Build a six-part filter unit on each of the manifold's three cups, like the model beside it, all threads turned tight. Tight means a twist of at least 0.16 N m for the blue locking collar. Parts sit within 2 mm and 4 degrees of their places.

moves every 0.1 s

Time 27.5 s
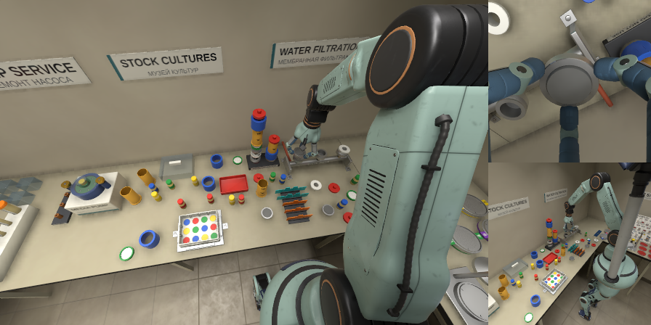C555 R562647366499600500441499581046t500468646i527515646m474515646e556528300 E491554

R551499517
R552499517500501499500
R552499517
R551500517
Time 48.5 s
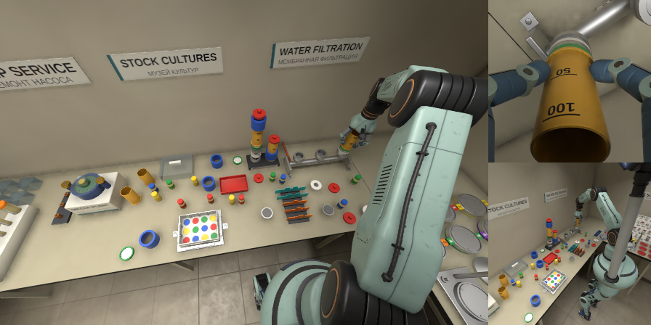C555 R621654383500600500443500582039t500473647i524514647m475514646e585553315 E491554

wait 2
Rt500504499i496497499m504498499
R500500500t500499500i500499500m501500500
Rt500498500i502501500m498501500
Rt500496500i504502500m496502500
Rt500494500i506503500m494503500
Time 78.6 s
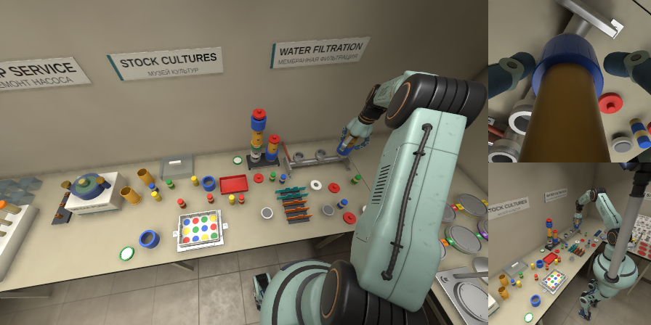C555 R621659383500600500518500402065t500459647i535520646m465520646e585555316 E491554

R500500501500441500500
R500500500500441500500
R501500500500441500500
R500500500500442499500
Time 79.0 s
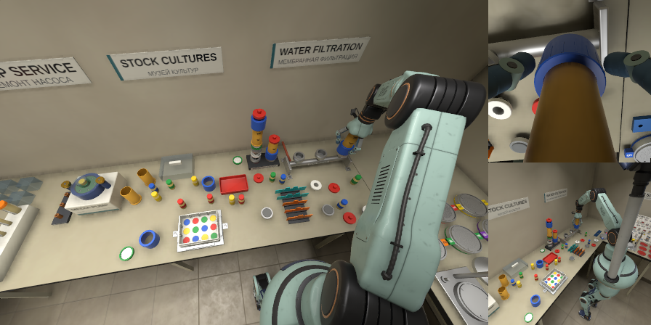C555 R621659383500600500592500461065t500459647i535520646m465520646e585556316 E491554

R500500500500441499500
R500500500500441500500
R500500500500442500500
R500500500500441500500
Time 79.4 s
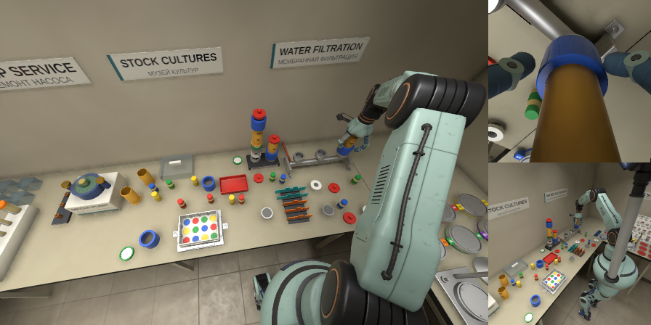C555 R621659383500600500589500545065t500459647i535520646m465520646e585556316 E491554

R500500500500440500500
R500500500500441500500
R500500500500441499500
R500500500500441499500
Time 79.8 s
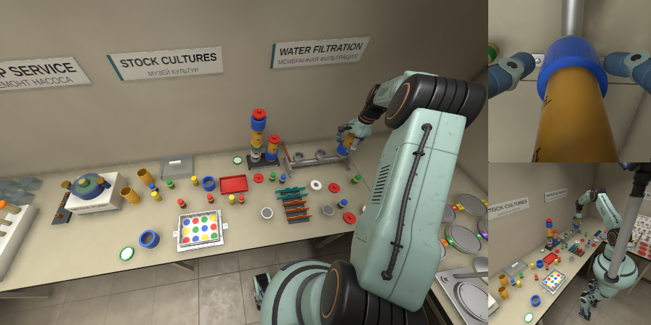C555 R621659383501600500521500598065t500459647i535520646m465520646e585556316 E491554

R500500500500441500500
R500500500500441500500
R500500500500442500500
R500500500500441499500
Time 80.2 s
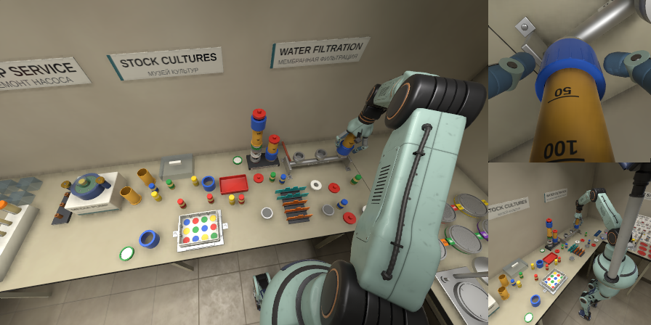C555 R621659383500600500438500578065t500459647i535520646m465520646e585556316 E491554

R500500500500441499500
R500500500500443500500t500506499i496498500m504498500
R500500500500448500500
R500500500500456500500m504498500
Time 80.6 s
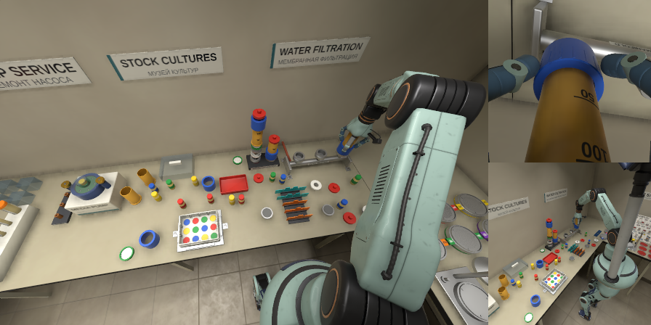C555 R621659383500600500400500509059t500464646i532518646m466519647e585556316 E491554

R500500500500475500500i496498500m500501500
R500500500500494500500t500499500i496498500
R499500500500516500500
R499500500500535500500t500503499m504498499
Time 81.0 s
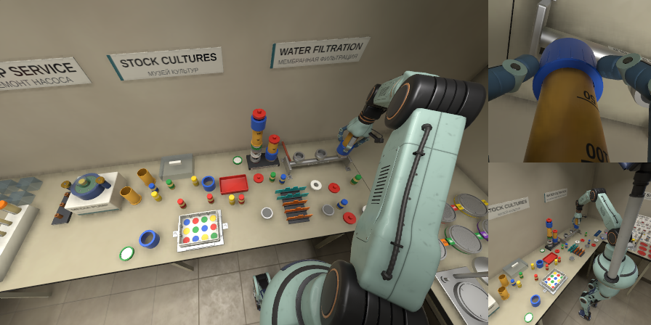C555 R621659383500600500401500512058t500463646i530517646m466520647e585556316 E491554

R500500500500548500500t500510498i490495497m512493497
R500500500500556500500t500516496i482491493m520488494
R500500500500558500500t500517495i479489491m522487492
R500500500500559500500
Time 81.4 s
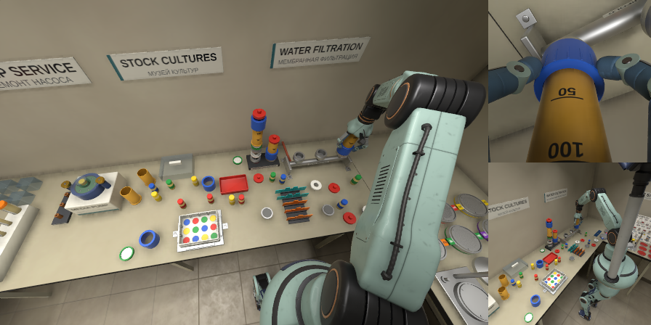C555 R621659383500600500433500574054t500466646i529516646m468519646e585556316 E491554

R501500500500559501500t500515495
R501500500500559501500
R501500500500558500500i479489491
R501500499500559500500
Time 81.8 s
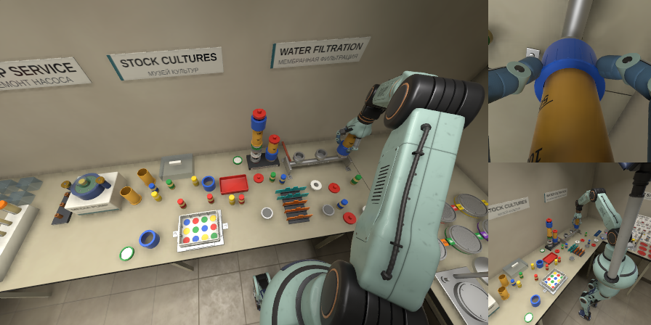C555 R621659384501600500525500597053t500467646i530516646m469520646e585556316 E491554

R501500499500560501500
R502500499500559501500i479490492m519486493
R502500498500559500500
R501500498500559500500
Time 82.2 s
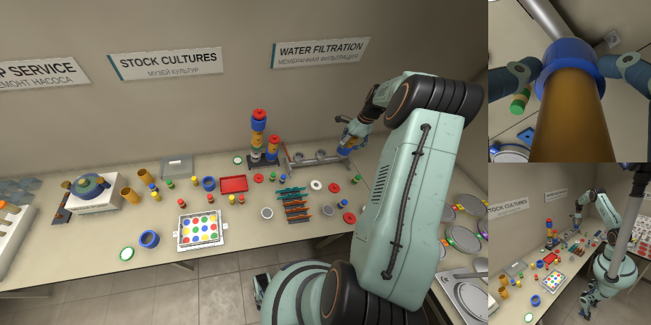C555 R621659384501600500591499542053t500467646i530516646m470520646e585556316 E491554

R501500498500560501500i478491492
R501500497500559501500
R501500497500559501500i477492491m518486493
R500500497500559500500
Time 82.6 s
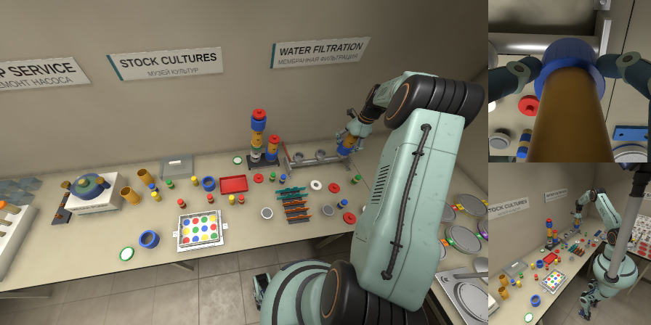C555 R621659384500600500591500458054t500466646i530515646m470519646e585556316 E491554

R500500497499559500500
R500500497499558501500
R499500497500553501500i476492491
R499499497500544500500
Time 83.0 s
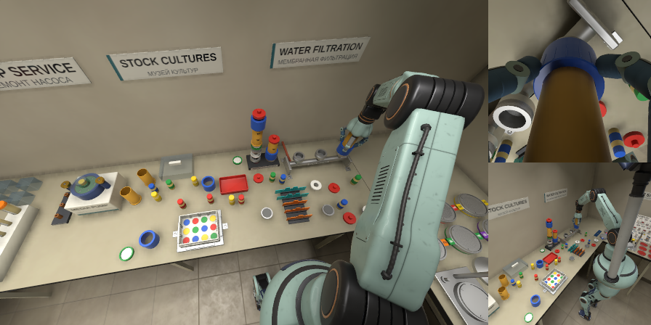C555 R621660384500600500531500405054t500465646i530515646m470519646e585556316 E491554

R499499497500526500500
Ri475494491m517487493
Ri476496492
hold
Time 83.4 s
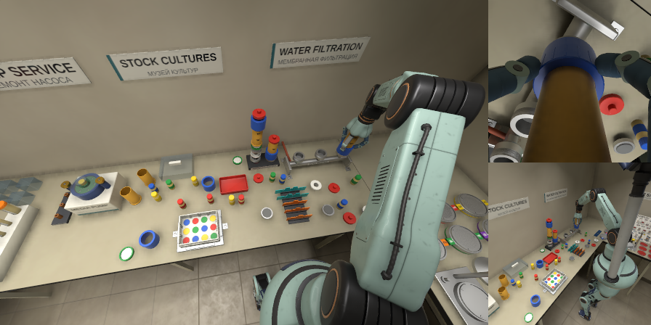C555 R621660384500600500517500401054t500465646i531514646m470519646e585556316 E491554

R499499498500503500500i475496492m516486494
R499499498500517500500
R499499498499529501500
R499499498499523501500
